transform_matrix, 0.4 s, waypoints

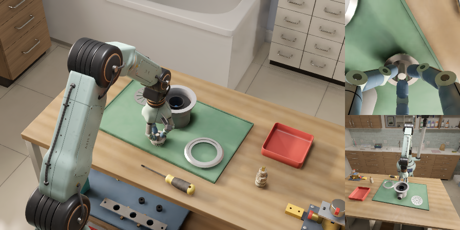R 435 -160 45, 0 0 -100, -8 100 0, 16, tips 0 -16 146, 14 8 147, -14 8 146. Base. Camera -659 -381 1277, 69 11 -71, 15 -99 0
matrix: -0.997 -0.075 0.001 0.435 -0.075 0.997 -0.004 -0.160 -0.001 -0.004 -1.000 0.045; gripper: 0.016; thumb: 0.000 -0.016 0.146; index: 0.014 0.008 0.147; middle: -0.014 0.008 0.146
base: 0.000 0.000 0.000

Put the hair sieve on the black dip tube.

matrix: -0.997 -0.075 0.001 0.436 -0.075 0.997 -0.004 -0.160 -0.001 -0.004 -1.000 0.046; gripper: 0.012; thumb: 0.000 -0.015 0.146; index: 0.013 0.008 0.146
